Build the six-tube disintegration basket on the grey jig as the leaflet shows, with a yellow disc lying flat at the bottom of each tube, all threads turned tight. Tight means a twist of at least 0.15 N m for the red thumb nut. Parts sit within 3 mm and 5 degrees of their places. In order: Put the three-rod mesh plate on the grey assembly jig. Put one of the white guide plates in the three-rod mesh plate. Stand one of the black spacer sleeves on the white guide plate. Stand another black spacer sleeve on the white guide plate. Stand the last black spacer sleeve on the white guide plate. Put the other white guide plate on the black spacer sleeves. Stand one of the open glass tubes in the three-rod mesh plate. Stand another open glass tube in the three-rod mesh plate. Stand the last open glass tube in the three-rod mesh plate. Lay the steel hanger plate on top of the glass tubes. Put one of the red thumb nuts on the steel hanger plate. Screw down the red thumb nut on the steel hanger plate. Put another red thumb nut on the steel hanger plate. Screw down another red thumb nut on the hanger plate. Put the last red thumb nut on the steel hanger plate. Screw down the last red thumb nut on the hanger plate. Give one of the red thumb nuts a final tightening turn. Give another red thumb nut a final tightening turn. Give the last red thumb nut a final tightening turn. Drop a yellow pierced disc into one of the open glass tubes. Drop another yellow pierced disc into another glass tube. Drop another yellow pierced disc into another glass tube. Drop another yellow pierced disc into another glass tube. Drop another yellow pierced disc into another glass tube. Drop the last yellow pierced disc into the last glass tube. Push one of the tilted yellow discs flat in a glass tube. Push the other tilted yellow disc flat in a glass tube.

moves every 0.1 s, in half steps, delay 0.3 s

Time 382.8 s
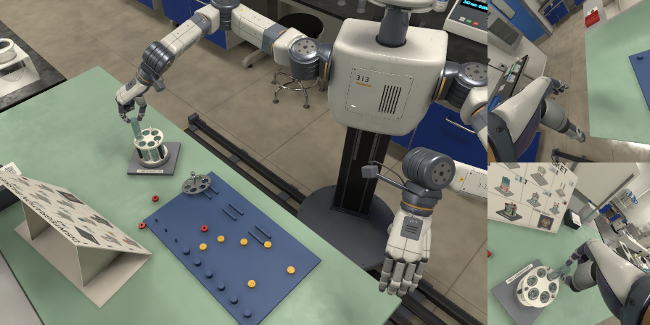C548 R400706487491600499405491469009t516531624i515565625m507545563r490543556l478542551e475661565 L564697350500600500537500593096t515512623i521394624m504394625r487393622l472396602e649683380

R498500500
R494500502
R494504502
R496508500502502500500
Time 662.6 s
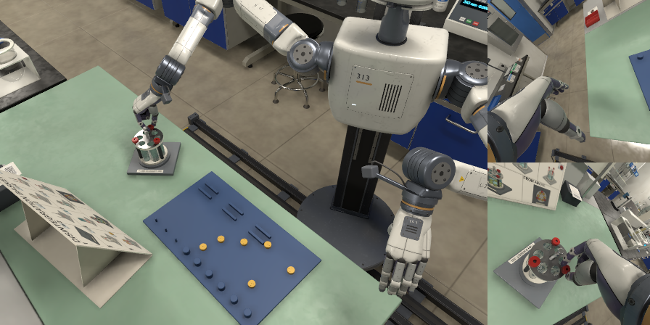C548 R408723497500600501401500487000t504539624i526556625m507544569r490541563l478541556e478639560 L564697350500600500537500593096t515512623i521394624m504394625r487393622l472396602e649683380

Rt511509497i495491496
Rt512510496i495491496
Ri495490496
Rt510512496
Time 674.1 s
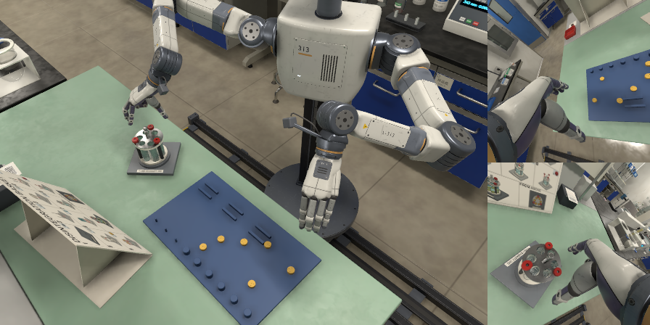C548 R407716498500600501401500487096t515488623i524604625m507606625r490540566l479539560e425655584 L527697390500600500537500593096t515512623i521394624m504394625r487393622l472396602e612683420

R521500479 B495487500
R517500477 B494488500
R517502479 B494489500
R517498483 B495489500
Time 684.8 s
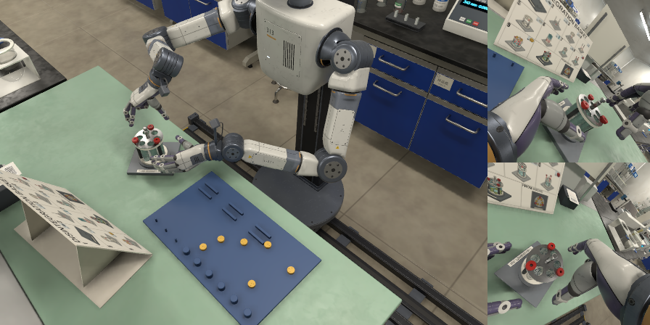C548 R408716497500600501401500487096t515488623i524604625m507606625r490540566l479539560e411693576 L422730475420519557558500581096t515512623i521394624m504394625r487393622l472396602e555747465

L459510532
L461510529
L467508523
L481504515
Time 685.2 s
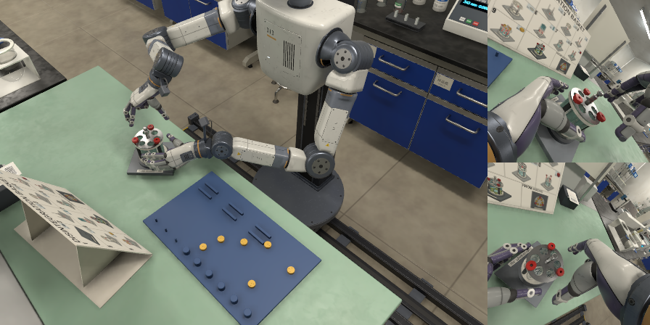C548 R408716497500600501401500487096t515488623i524604625m507606625r490540566l479539560e411693576 L413733482420519557558500581096t515512623i521394624m504394625r487393622l472396602e546747471

L492502506
hold
hold
hold
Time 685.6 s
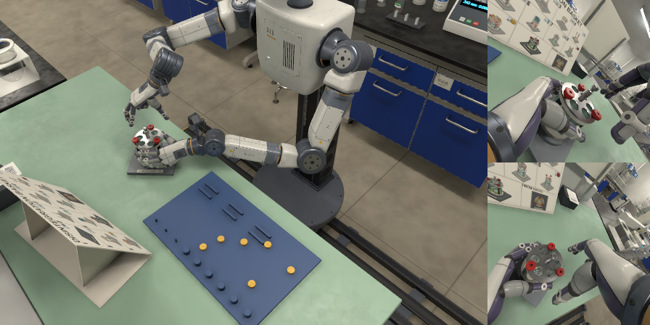C548 R408716497500600501401500487096t515488623i524604625m507606625r490540566l479539560e411693576 L407735486420519557558500581096t515512623i521394624m504394625r487393622l472396602e540747477

hold
Lt500496501i500504501m500505500r500505500l500503502
Lt500489501i500512501m500512500r500512500l500509505
Lt500488501i500514501m500512500r500512500
Lt500487500i500511500m500512500r500512500l501509504
Lt500489500i500498500r500511500l501510503
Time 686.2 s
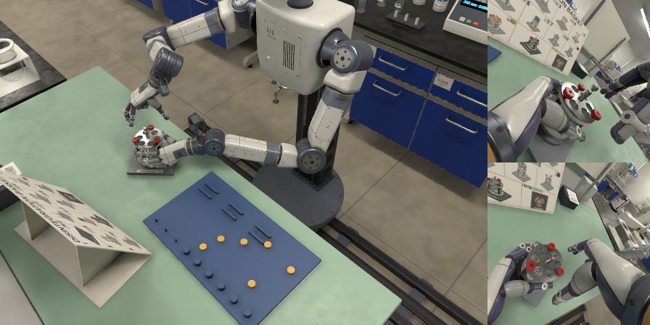C548 R408716497500600501401500487096t515488623i524604625m507606625r490540566l479539560e411693576 L407735486420519557558500581096t515509624i521397625m504397625r488397622l472397603e540747477

L500500500t500496501i500501500m499500500r500501500l500504501
Lt500488502i500506501m500501500r500501500l499499500
Lt500480501i500510501m500504500r500503500l499496499
Lt501478500i500510501m501506500
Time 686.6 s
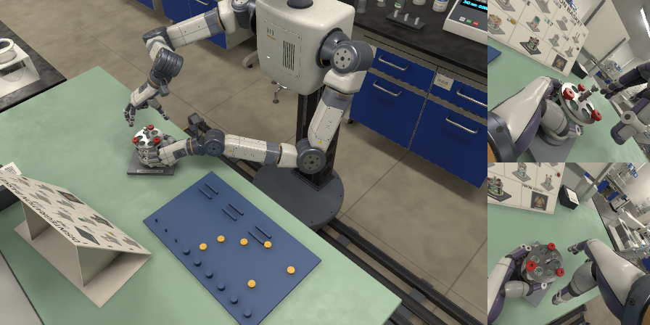C548 R408716497500600501401500487096t515488623i524604625m507606625r490540566l479539560e411693576 L407735486420519557558500581080t515501624i521405625m504406625r487408621l473411609e540747477

Ll500501500
Lm500506500l499500500
Li499510501
Ll498497499
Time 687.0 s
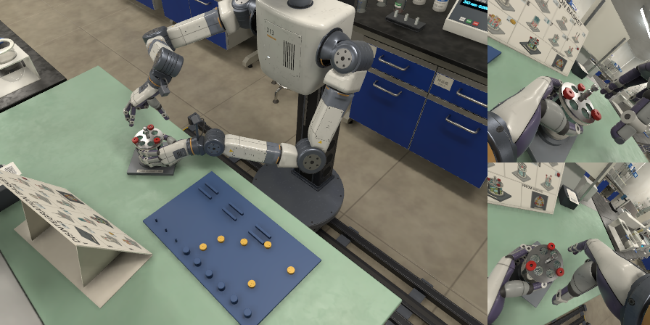C548 R408716497500600501401500487096t515488623i524604625m507606625r490540566l479539560e411693576 L407735486420519557558500581078t515499625i521407626m504406625r487407621l473408608e540747477

hold
Ll499497499
Lt500479500r501504501
hold
Ll499499500
Lr500503500
hold
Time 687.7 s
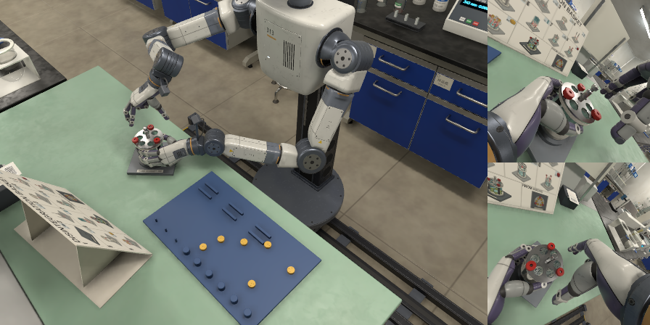C548 R408716497500600501401500487096t515488623i524604625m507606625r490540566l479539560e411693576 L407735486420519557558500581077t515499625i521407626m504406625r488406622l472408608e540747477

hold
hold
Lr501504500
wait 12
Lr500504501
Lm501506500
Li500510501
Lr500503500
Lm500506500
hold
hold
hold
Ll498499500
hold
Ll499499500
Lt501480500
hold
hold
hold
hold
hold
Lr501504500
hold
hold
hold
hold
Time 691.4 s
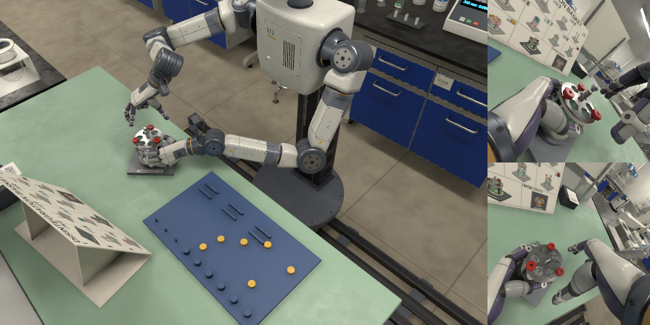C548 R408716497500600501401500487096t515488623i524604625m507606625r490540566l479539560e411693576 L407735486420519557558500581077t515499625i521407626m504406625r488406622l472407608e540747477

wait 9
Lr500504501
hold
hold
Lr500503500
hold
hold
hold
hold
hold
hold
hold
R500500500500496500500t500508501i500496500m500494500
R500500500500492500500t500517501i500488500m500487500e496486508
R500500500500490500500i500490500m500487500e494480512
R500500500500490500500t500512500i500493498m500487500e494480512
R500500500500488500500t500514500i500491499m500488500e497488514
R500500500500486500500t500515500i500488500m500488500
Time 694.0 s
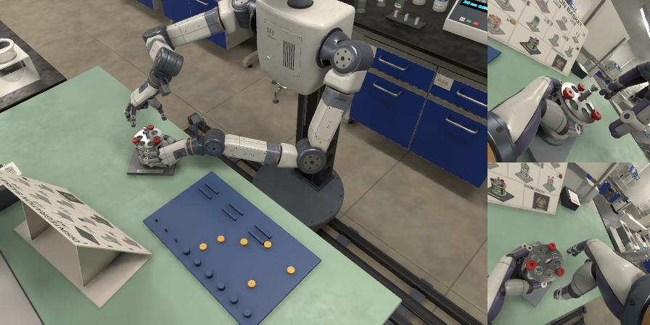C548 R408716497500600501401500483080t515500624i524594627m507597625r490540566l479539560e411693577 L407735486420519557558500581077t515499625i521407626m504406625r487406622l472407608e540747477

R500502500500484500500t500513500i500487500m500488500
R500504500500482500500t500510500i500488500m500488500
R500504500500480500500t500507500i500488500m500489500
R500502500498480498500t500501500i500499500m500499500
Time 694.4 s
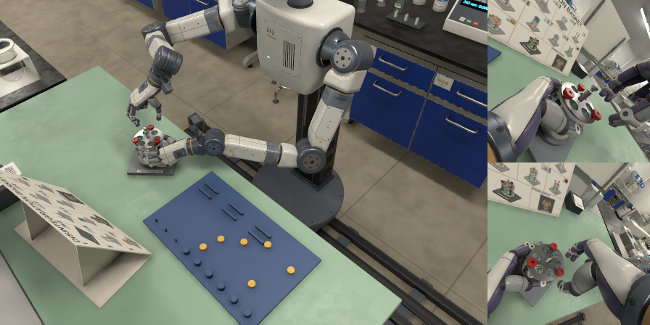C548 R408716496499600501403500475050t515517624i524582625m506581625r490540566l479539560e410690579 L407735486420519557558500581077t515499625i521407626m504406625r487406622l472407608e540747477

R500502500498480498500t501506499i500497500m500498500r500500498l500500498
R500502502498480500500t500499500i500499500r499500500l500501500
R500504500500480500500t500503499i500496499m500496499r500500499l500500499
R500504500500482500500t500499500i500499500m499500500r500500501l500500501
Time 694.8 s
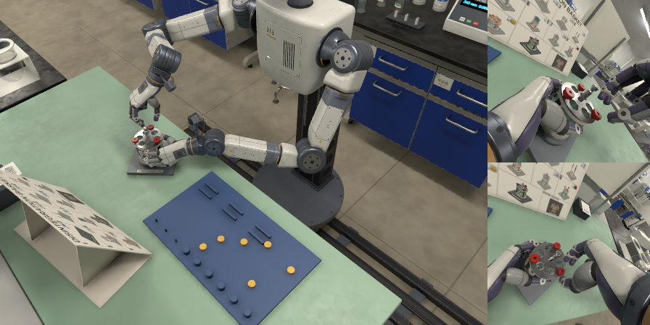C548 R408717497500600501407500463033t515524624i524572625m507572625r490540566l479539559e410690583 L407735486420519557558500581077t515499625i521407626m504406625r487406622l472407608e540747477

R500504500500482500500t500505500i500498500m500499500r500500499l500499500 Ll500499500
R500502500500482500500t500499500i500501500m500500501r500500501l500500501
R498504500500484500500t500504500i500498500m500497500r500500499l500500499
R500504500500488500500t499500500i500500501m500499500r500500501l500500501 Ll499499500
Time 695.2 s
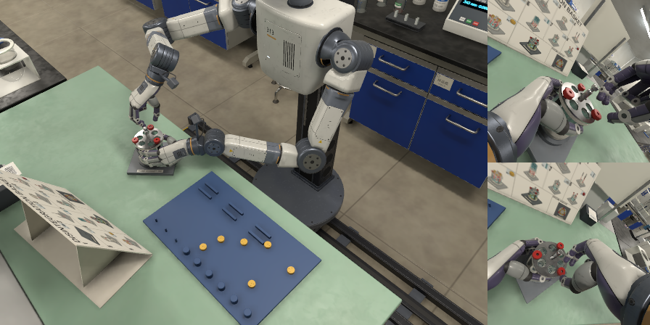C548 R408717497500600500413500451028t515526624i524569625m506570625r490540565l479539559e410690587 L407735486420519557558500581077t515499625i521407626m504406625r487406622l472407608e540747477

R500506500500492500500t500505499i500498500m500498499r500500499l501500499
R500504500498492500500t500497500i500499500m500500501r500500501l501500501
R500504500498494500500m500500501 Lt500480500l499500500
R500504500500494500500t500496501l500500501
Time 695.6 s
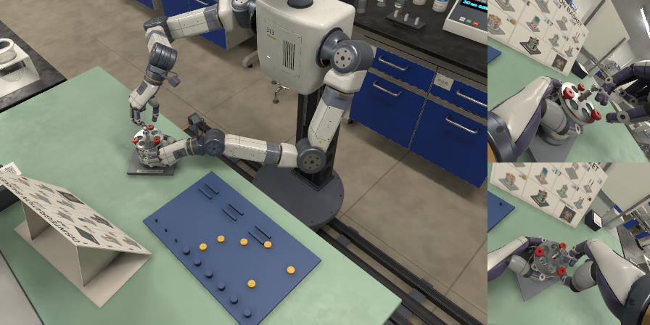C548 R408718497500600501418500443024t515529624i524569626m506568625r490540565l478539559e410690590 L407735486420519557558500581077t515499625i521407626m504406625r487406622l473407608e540747477

hold
hold
hold
Lr501504500
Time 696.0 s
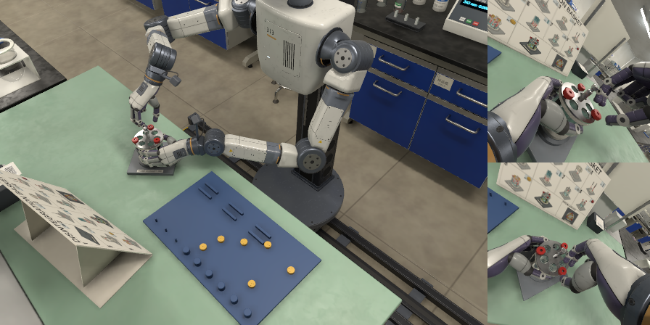C548 R408719497500600500421500439026t515526624i524567625m506568626r490540566l479539560e410691591 L407735486420519557558500581077t515499625i521407626m504406625r487406622l472406608e540747477

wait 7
Ll500501500
Ll500501500
Ll500499500
Ll500499500
R500508500
R498518500 Lr500504501l500503501
R498524502500500498500
R498522502
R500514500 Lr500503500
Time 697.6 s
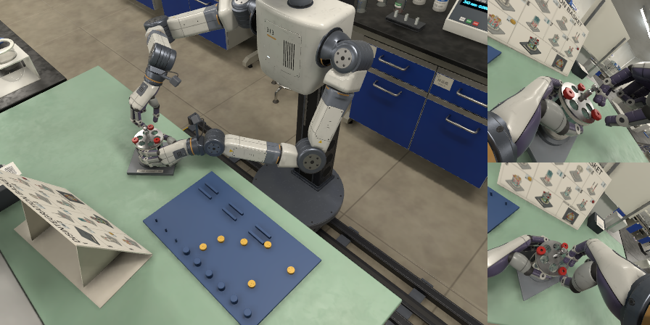C548 R408719497500600500421500439026t515526624i524567625m506568626r490540566l479539560e410691591 L407735486420519557558500581077t515499625i521407626m504406625r488407622l472406607e540747477

hold
hold
hold
Ll499500500
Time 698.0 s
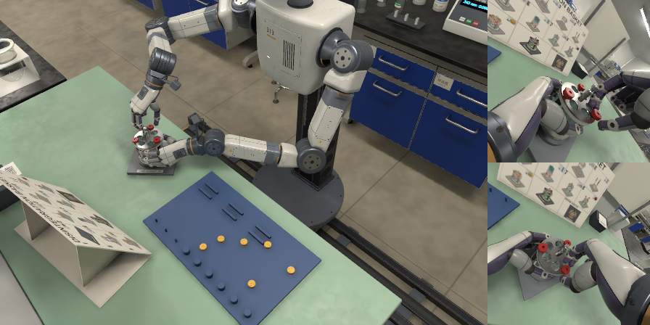C548 R408723497501600500421500439026t515526624i524567625m506568626r490540566l479539560e411692592 L407735486420519557558500581077t515499625i521407626m504406625r488407622l473408608e540747477

hold
Rt500501500i500499500m500498500 Lt501479500
Rt500505500i500495500m500494499
Rt500505500
Rt500505500i500495500m500495500
Rt500504500i500495500m500495500
Rt500504500i500495500m500495500 Li499510500
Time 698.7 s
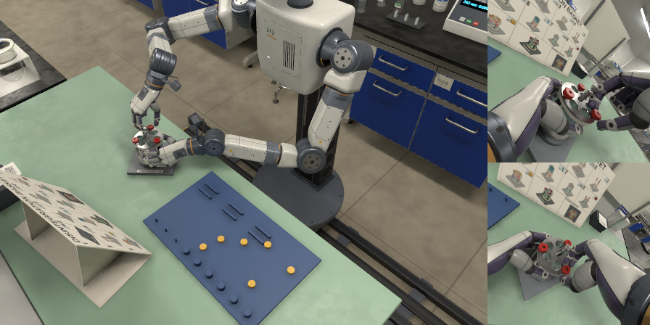C548 R408723497500600500421500439023t515527624i524566625m506565626r490540566l479539560e411693592 L407735486420519557558500581077t515499625i521407626m504406625r488406622l473408608e540747477

Rt500499500i500495500m500500499
Rt500507498i499497499m500496498
Rt502521493i498492497m499490496r500500497l500500498 Lr500504500
Rt502526490i498489495m499488495l501500497
